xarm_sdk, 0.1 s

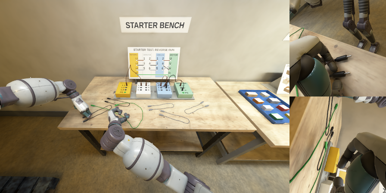R 594 141 91, 78 -46 -43, 53 84 5, 11, tips 24 36 133, 26 81 135, 9 54 92. L 624 453 -2, -5 3 -100, 52 86 1, 11, tips 24 -36 133, 26 -80 134, 9 -54 92. Base. Head 0 43. Camera 179 -1 623, 73 0 -68, 0 -100 0
right.set_servo_cartesian([594.2, 140.7, 91.5, 172.7, 64.5, 141.1])
right.set_gripper_position(80)
right.move_thumb(23.6, 35.7, 133.0)
right.move_index(25.9, 80.7, 135.3)
right.move_middle(8.8, 54.0, 92.3)
left.set_servo_cartesian([624.5, 452.9, -2.1, 179.7, -3.3, 148.9])
left.set_gripper_position(77)
left.move_thumb(24.1, -36.0, 132.8)
left.move_index(26.2, -79.9, 134.3)
left.move_middle(8.9, -54.4, 92.4)
base.move(0.0, 0.0, 0.0)
head.move(-0.1, 43.0)

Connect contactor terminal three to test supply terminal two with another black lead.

right.set_servo_cartesian([594.9, 141.3, 91.6, 172.7, 64.5, 141.1])
right.set_gripper_position(81)
right.move_thumb(23.6, 35.6, 132.6)
right.move_index(25.9, 80.6, 135.2)
right.move_middle(8.8, 54.0, 92.5)
left.set_servo_cartesian([624.5, 454.0, -4.1, 179.6, -3.3, 148.8])
left.set_gripper_position(52)
left.move_thumb(24.1, -39.0, 133.3)
left.move_index(26.2, -76.9, 135.7)
left.move_middle(8.9, -54.5, 92.0)
base.move(0.0, 0.2, 0.0)
head.move(0.0, 43.0)
